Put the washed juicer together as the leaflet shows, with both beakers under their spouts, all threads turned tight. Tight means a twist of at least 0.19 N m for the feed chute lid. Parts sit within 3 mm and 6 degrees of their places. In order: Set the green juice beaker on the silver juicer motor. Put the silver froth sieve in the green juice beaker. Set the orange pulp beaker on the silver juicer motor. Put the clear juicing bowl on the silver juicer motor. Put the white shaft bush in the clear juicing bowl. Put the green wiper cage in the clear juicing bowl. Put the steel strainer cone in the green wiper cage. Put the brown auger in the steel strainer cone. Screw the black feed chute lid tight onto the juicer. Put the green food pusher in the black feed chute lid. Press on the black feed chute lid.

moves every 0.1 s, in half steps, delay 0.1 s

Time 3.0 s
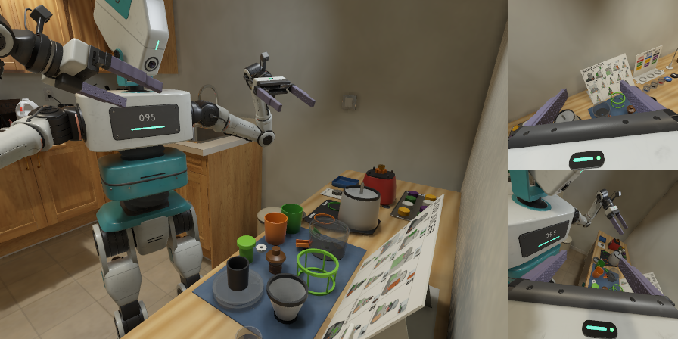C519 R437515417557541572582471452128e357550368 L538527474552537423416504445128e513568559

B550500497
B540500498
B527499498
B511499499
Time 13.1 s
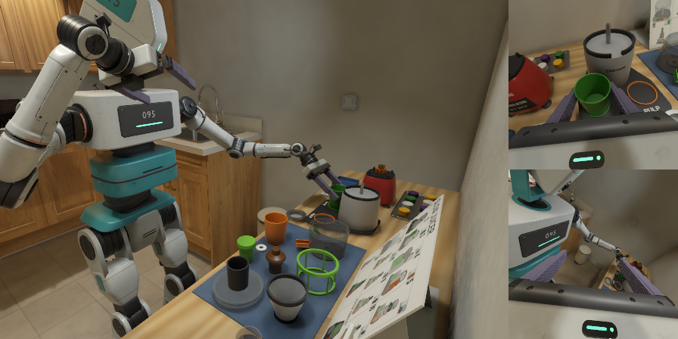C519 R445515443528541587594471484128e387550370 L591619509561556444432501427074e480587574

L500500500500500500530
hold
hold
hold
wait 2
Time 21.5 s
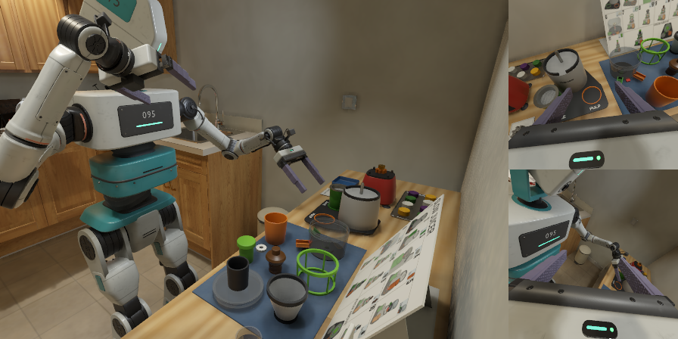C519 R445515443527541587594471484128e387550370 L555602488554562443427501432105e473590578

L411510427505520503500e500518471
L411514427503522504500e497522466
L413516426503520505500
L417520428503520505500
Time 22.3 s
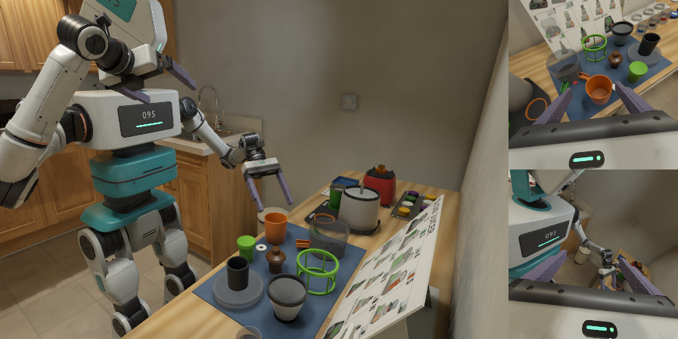C519 R445515443528541587594471484128e387550369 L520608458534568435412501453105e473598564

hold
hold
hold
hold
L505516493
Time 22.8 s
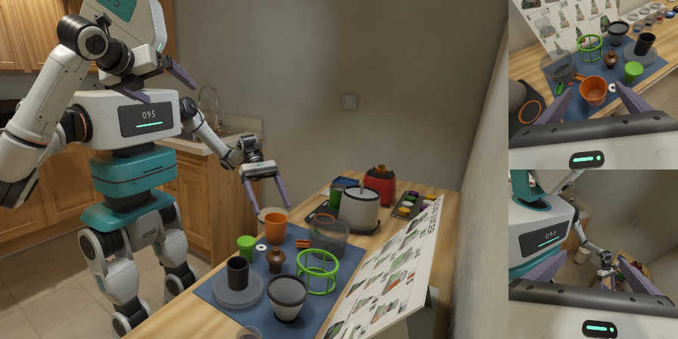C519 R445515443528541587594471484128e387550370 L518609457533568435411500455105e473598563

L508534482
L513546475
L515548474
L512540479
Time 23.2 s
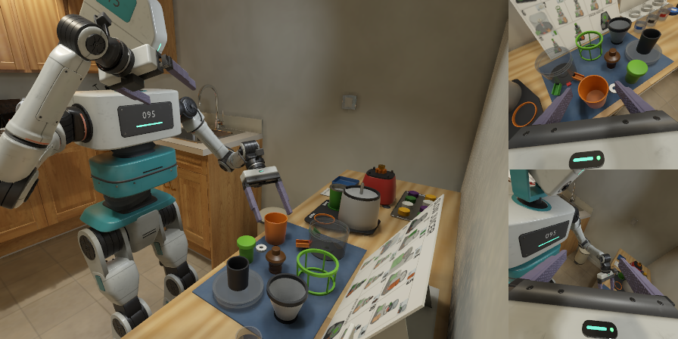C519 R445515443528541587594471484128e387550370 L520616453533568435411500455105e471600561

L509528486
L504514491
L502504498502500500500
hold
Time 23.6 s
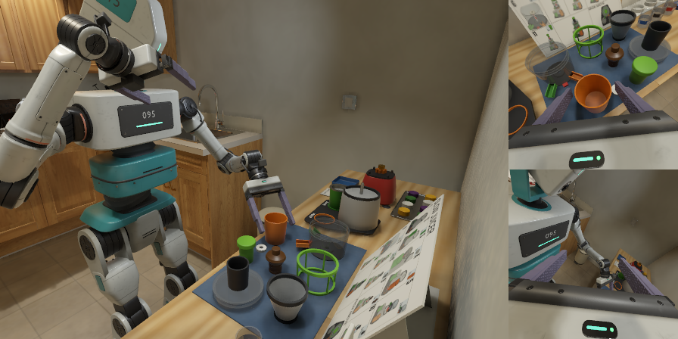C519 R445515443528541587594471484128e387550369 L522622450533568435411500455105e470601558

hold
L500500500500500500464
hold
hold
hold
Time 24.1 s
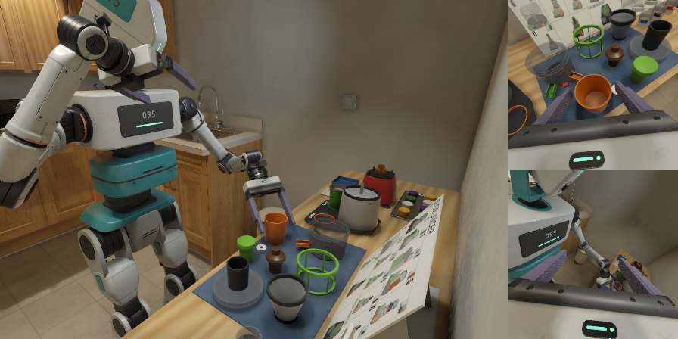C519 R445515443528541587594471484128e387550370 L522622450533569435411500455104e471601558

hold
hold
L500496500
L503482504
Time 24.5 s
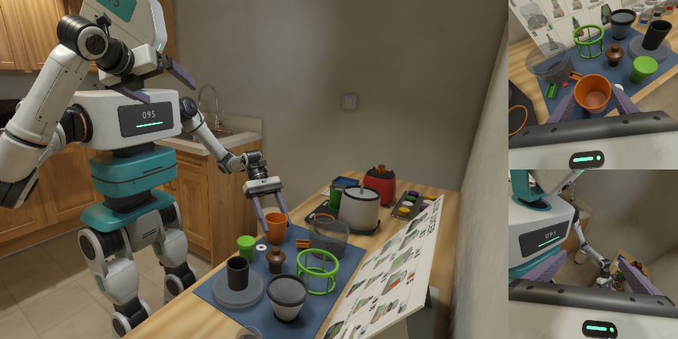C519 R445515443528541587594471484128e387550370 L522622450533569435411500455074e471601558

L510466510500496500500
L534454527500484500500
L556450543500472500500
L573454554500466500500
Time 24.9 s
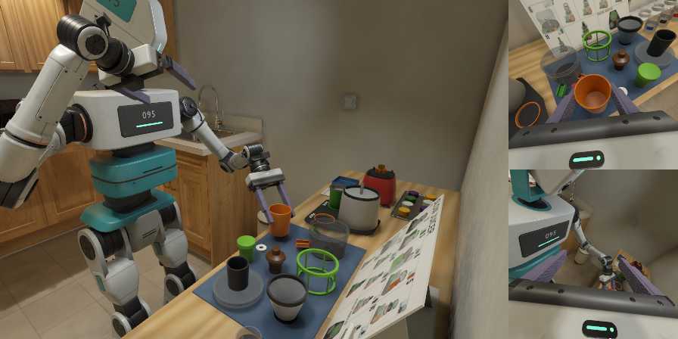C519 R445515443528541587594471484128e387550370 L527614454538569438415500448074e473600558

L584462560500464500500
L591474563500464500500e511490496
L593486562500464500500e511492492
L592496560500464498500e512492491
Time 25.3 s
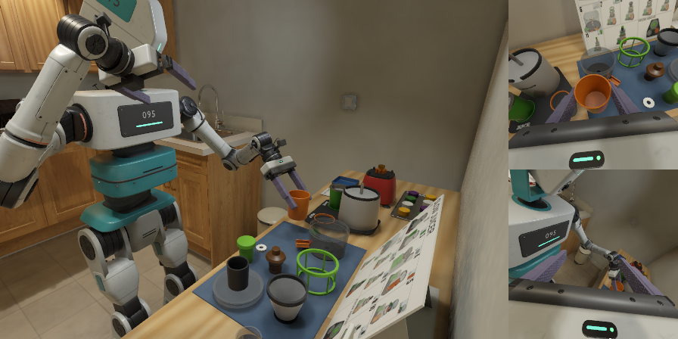C519 R445515443528541587594471484128e387550370 L545607467553569450432499427074e476597558

L594506560502464498500e512492489
L591516554502466500500e514490489
L582524548500470500500e520482500
L560526534500478498500e516484507
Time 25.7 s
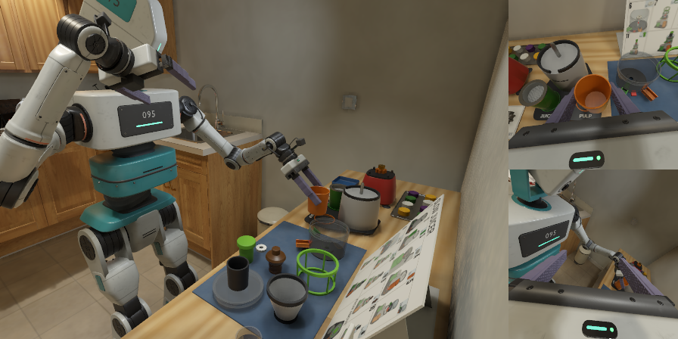C519 R445515443528541587594471484128e387550370 L565609479564569466453500412074e479595556

L535526519500486498500e510488508
L514516507
hold
hold
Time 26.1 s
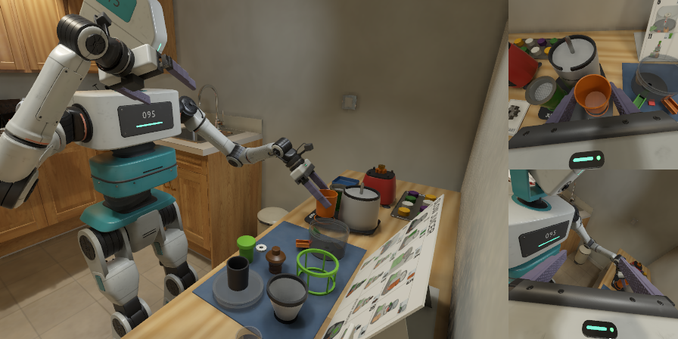C519 R445515443528541587594471484128e387550370 L572614483567568471461500408074e482592557

hold
L498514498
L500528498502500502500
L500532500
L500524500500500500500
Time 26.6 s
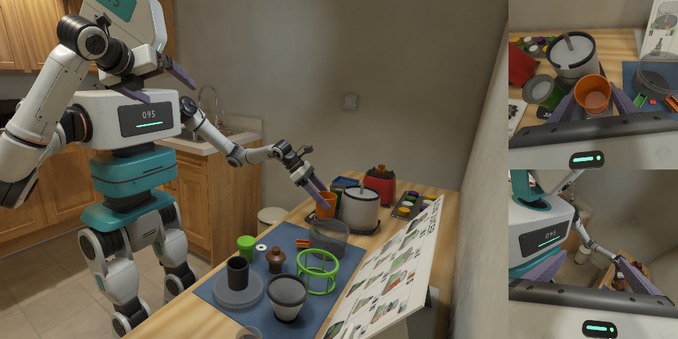C519 R445515443528541587594471484128e387550370 L572617483567569472461500408074e481593557

L498514500
hold
L500504500
hold
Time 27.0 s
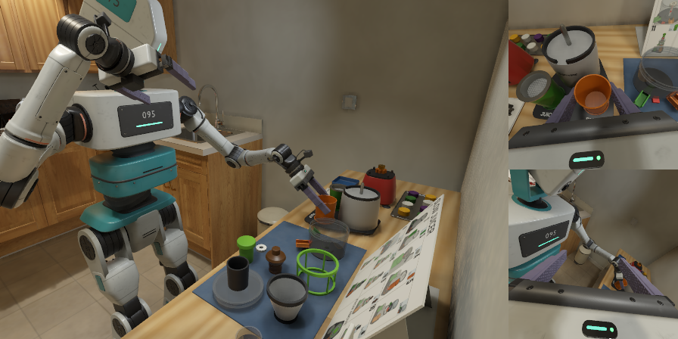C519 R445515443528541587594471484128e387550370 L572620483567569472461500408074e480594557

L500504500500500500530
hold
hold
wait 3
L498496500
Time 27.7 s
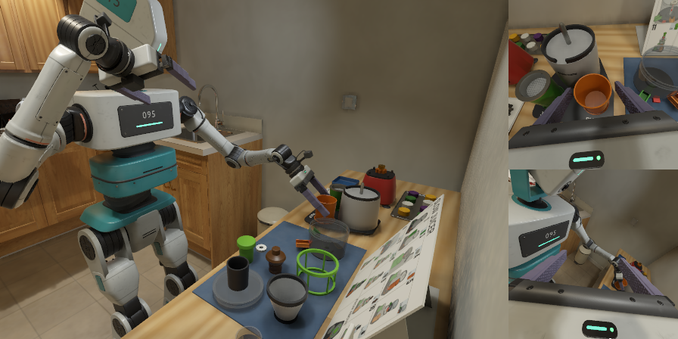C519 R446515443528541587594471484128e387550370 L572620483567569472461500408104e480594557

L492486502
L485472507
L476456511
L467444509
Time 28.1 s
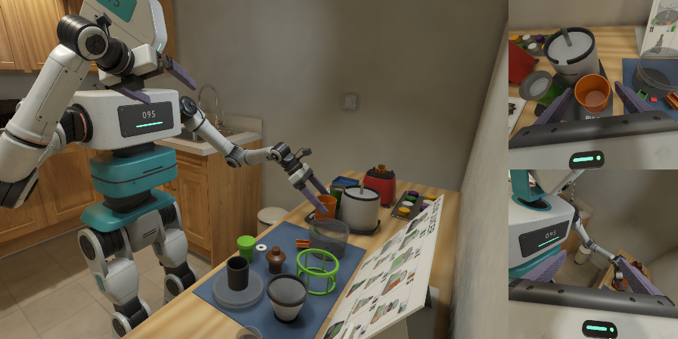C519 R446515443528541587594471484128e387550370 L570617484567569472461500408104e480593559

L458444484e515484501
L450450455e529470494
L449466431500508500500e533470483
L452480418500516500500
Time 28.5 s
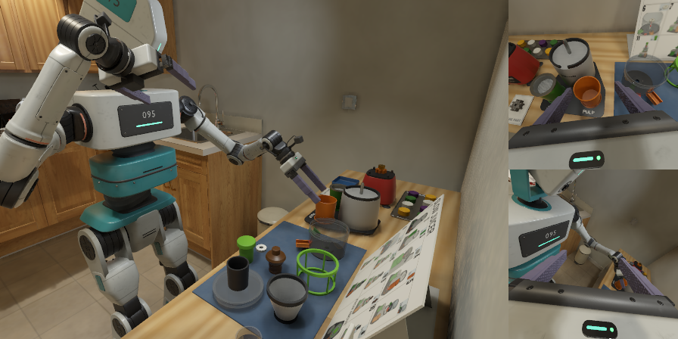C519 R445515443527541587594471484128e387550370 L561605480567568472461500408104e483590560

L457492411500522500500
L464500405498524500500
L474512407498516500500e510496451
L482520416e514488450
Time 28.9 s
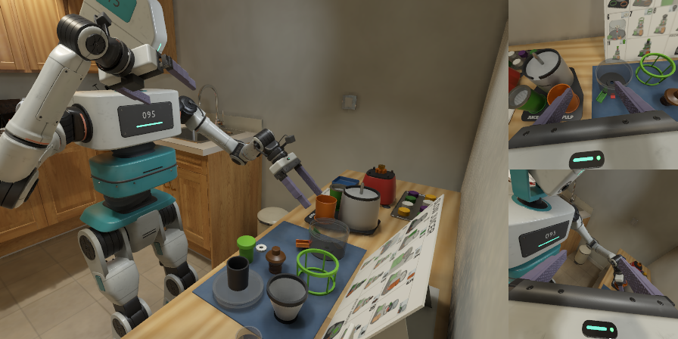C519 R445515443528541587594471484128e387550370 L552603462563568462448500415104e486588551

L493522436500502500500e514484462
L499520457e512484477
L502512479e506490491
hold
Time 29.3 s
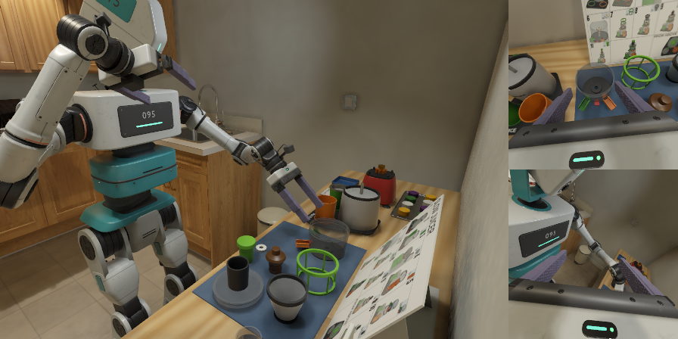C519 R445515443528541587594471484128e387550369 L550608447561568461446501416104e489585542

hold
hold
L505506497500500500524
L509512494
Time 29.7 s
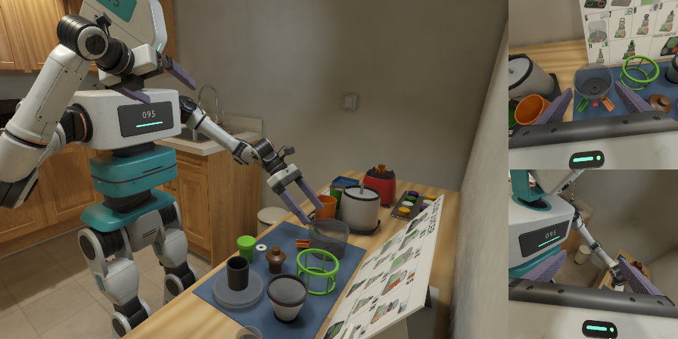C519 R445515443528541587594471484128e387550370 L550608446561568460445500416104e490585542

L511514494
L511512494
L511512494
L511514492
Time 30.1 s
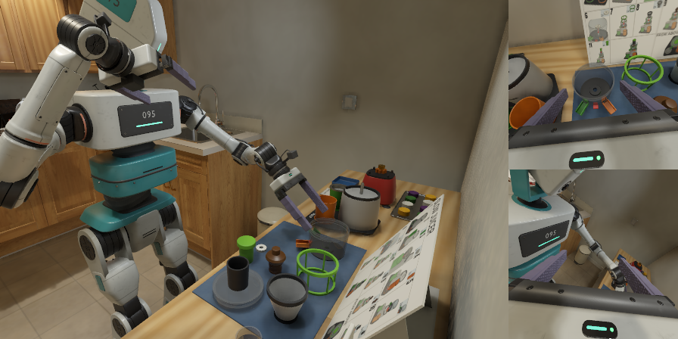C519 R445515443528541587594471484128e387550370 L552611445561568460446500416128e489585541

L514518491
L518524488e507492494
L529536482e510486488
L540548475498500500500e505490474
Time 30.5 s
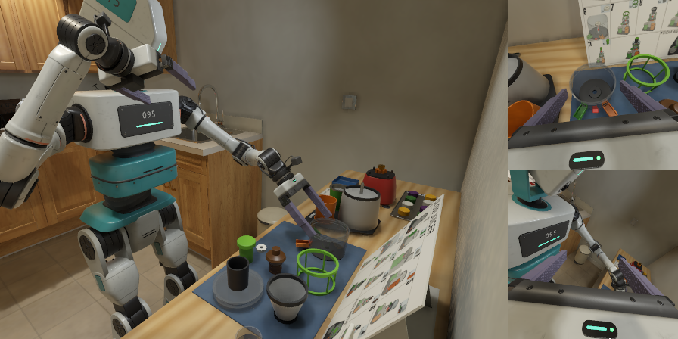C519 R445515443528541587594471484128e387550369 L556616442561568460445500416128e490584539

L538548476
L531538481
L516520488
hold
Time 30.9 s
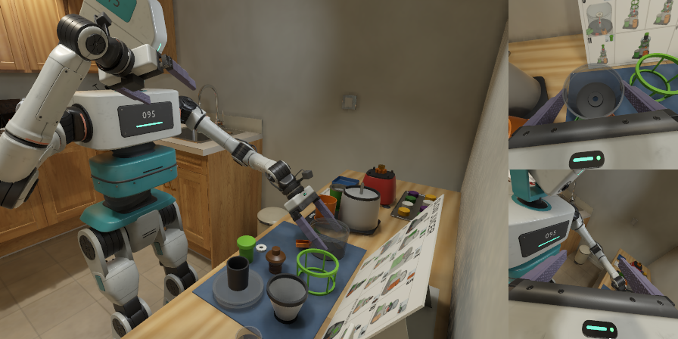C519 R446515443528541587594471484128e387550369 L564625438561568460446500416128e490583533

hold
hold
L500500502500500500484
hold
L500500500
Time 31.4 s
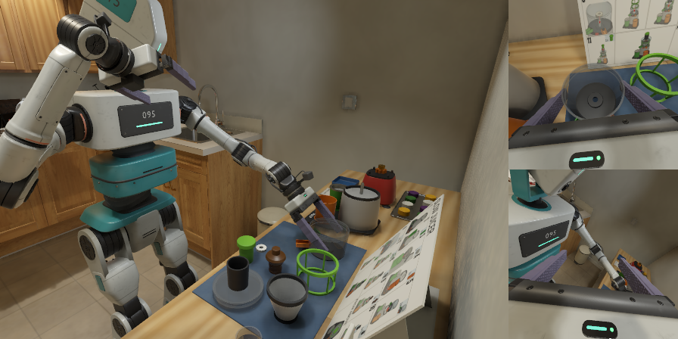C519 R445515443528541587594471484128e387550370 L564625438561568460445499416128e490583532

hold
hold
hold
L500498500
L502484502
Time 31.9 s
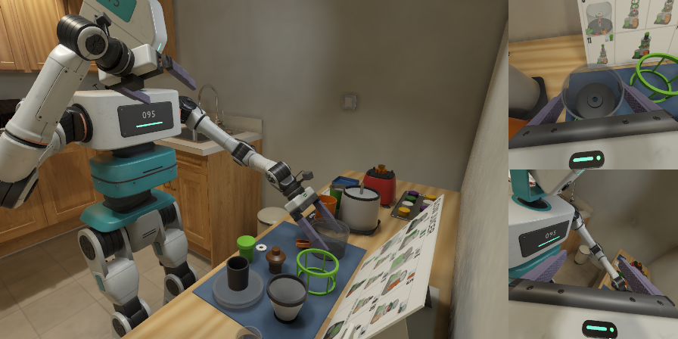C519 R445515443528541587594471484128e387550370 L564625437561568460445499416119e490583532

L503462504500500500504
L507438513
L513422524
L524412534
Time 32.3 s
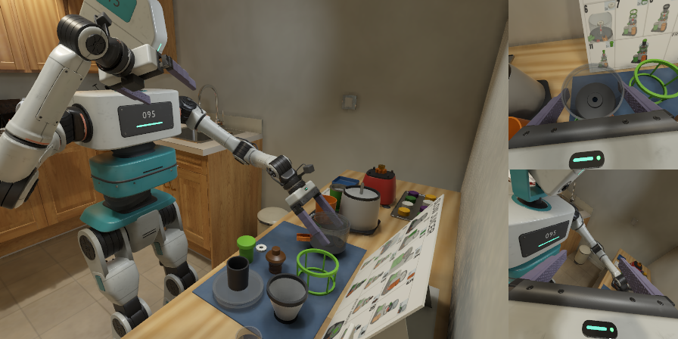C519 R446515443528541587594471484128e387550370 L564618439561568460445500416119e492581534

L527412541
L532416546
L537420549
L544426552
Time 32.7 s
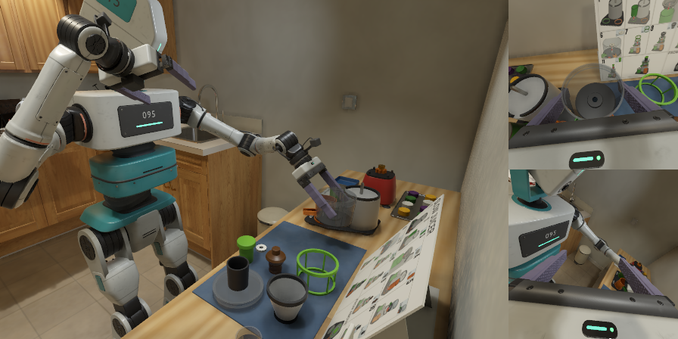C519 R446515443528540587594471484128e387550370 L570599448561568460445499416119e497573540

L549432557
L556440562
L558448563
L563460566500498498500
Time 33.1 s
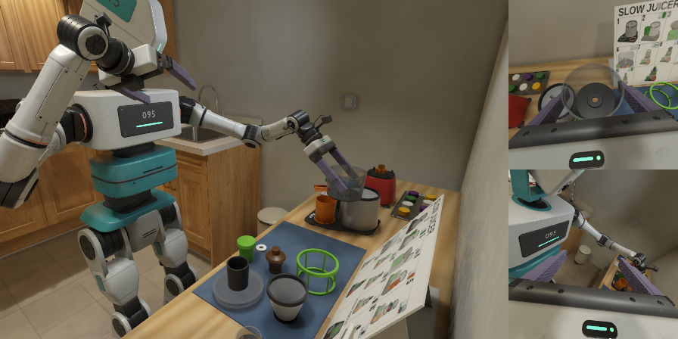C519 R446515443528540587594471484128e387550370 L581584460561568460445499416119e500565545

L567472568
L569484565500496500500
L564496562
L546508543
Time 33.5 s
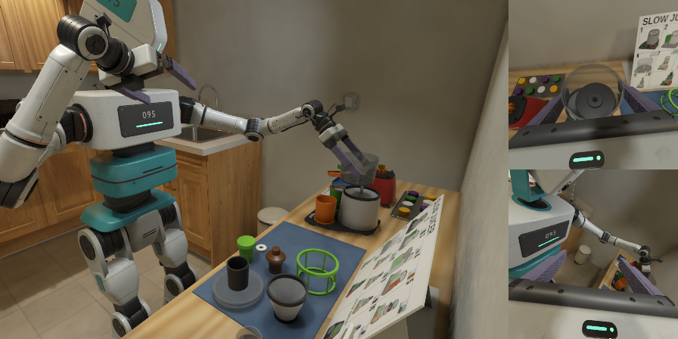C519 R446515443528541587594471484128e387550370 L595578474561568460446499416119e502559548

L528514525
L512512510
hold
hold
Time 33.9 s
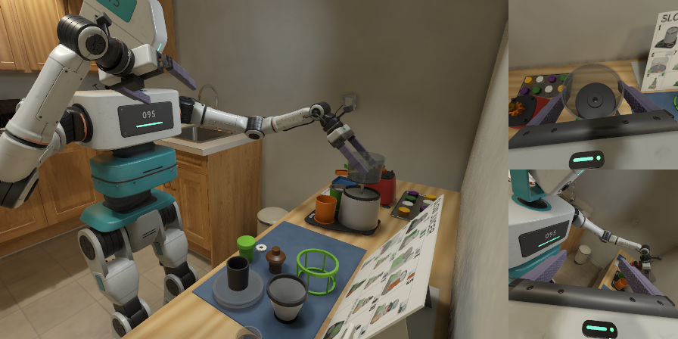C519 R446515443528541587594471484128e387550370 L602580481562568461447499415119e502558549

hold
hold
L500498500
L500504500
L500516500
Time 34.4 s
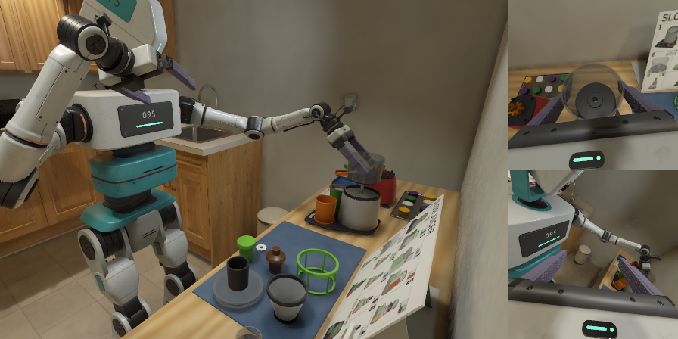C519 R446515443528541587594471484128e387550370 L603581481562568461447499415119e502558549

L500528500
L500536500
L500542500
L500542500
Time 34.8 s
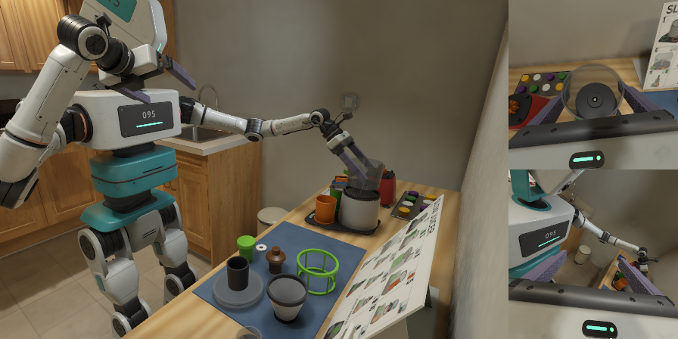C519 R446515443528541587594471484128e387550370 L603587481562568461447499415119e502560549

L500534500
L498526500
L498516500
hold
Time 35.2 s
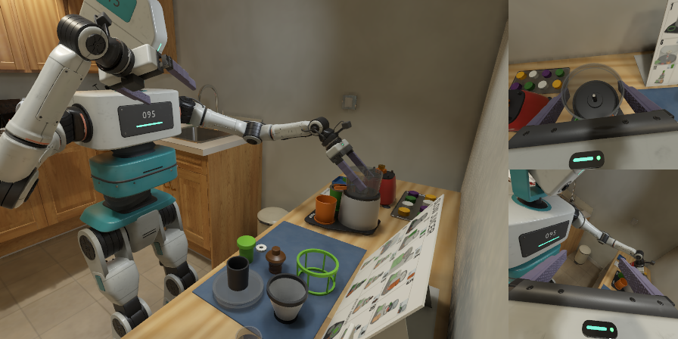C519 R446515443528541587594471484128e387550370 L602595481562568461447499415119e501563550

hold
L500500500500500500510
hold
hold
hold
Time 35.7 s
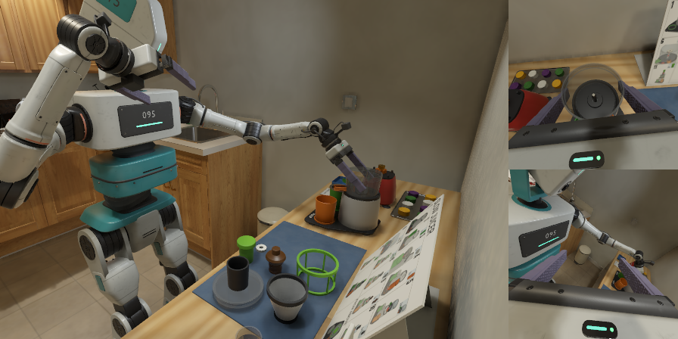C519 R445515443528541587594471484128e387550370 L602595481562568461447499415128e500564550

L498498502
L489488506
L479472515
L466450524
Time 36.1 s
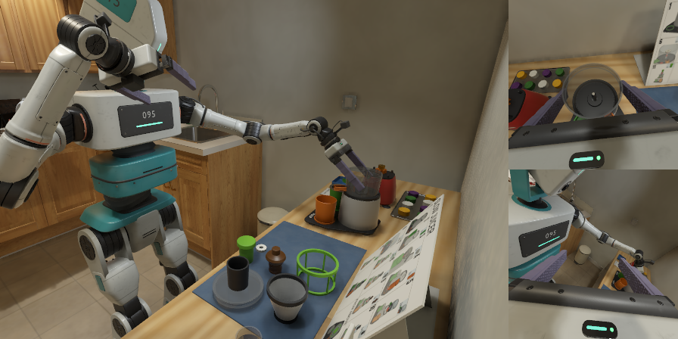C519 R446515443528541587594471484128e387550370 L601593482562568461447500415128e500564551

L454434524
L437442513e492498540
L422458498
L407482487498508500500
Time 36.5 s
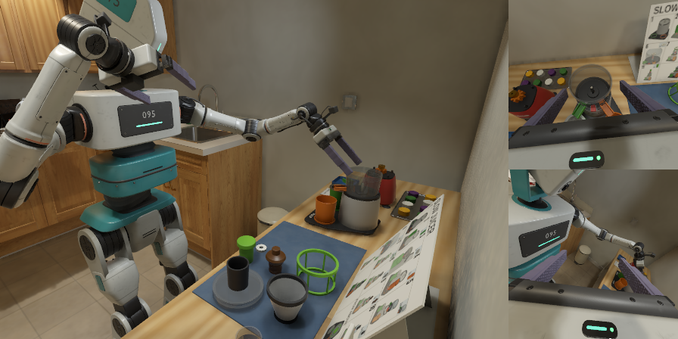C519 R445515443527541587594471484128e387550370 L589581485562568461447500415128e499563560

L395500479498516498500
L390512472498520498500
L389516468496522499500
L391522466496524499500
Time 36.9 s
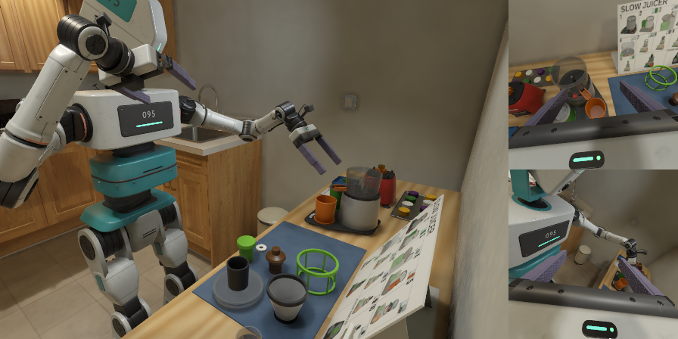C519 R445515443527541587594471484128e387550370 L567580481559566453438499422128e494566571

L392526464495526497500
L393530459495528497500
L395534459495530497500
L399540456495530497500
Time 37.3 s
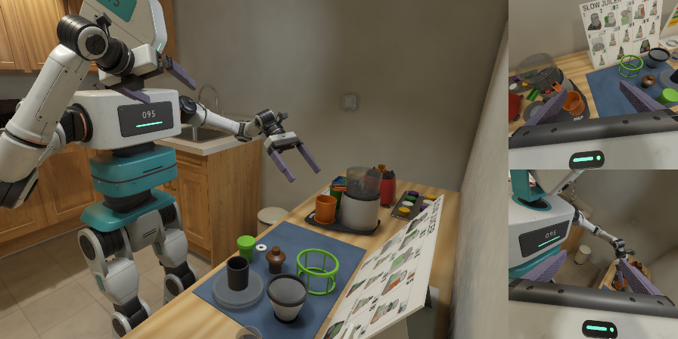C519 R445515443527540587594471484128e387550370 L543586473550562440424499435128e489569580

L401544456495530497500
L405546455495530497500
L413546455495528497500
L433542463498524498500
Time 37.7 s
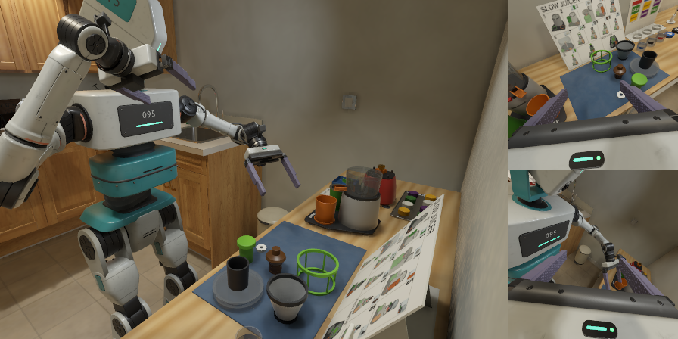C519 R445515443527541587594471484128e387550370 L522595463538559428412500453128e484573583

L455534473498516498500
L477518487498508500500
L491506496
L500500500500502500500
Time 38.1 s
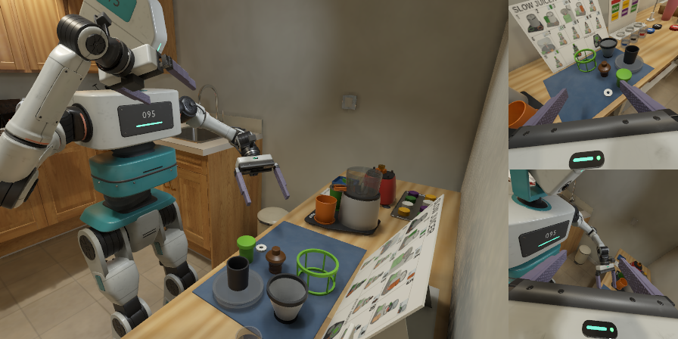C519 R445515443528541587594471484128e387550370 L514601458531557424407500462128e482577582

hold
hold
L500500500 B501500500
B508500500
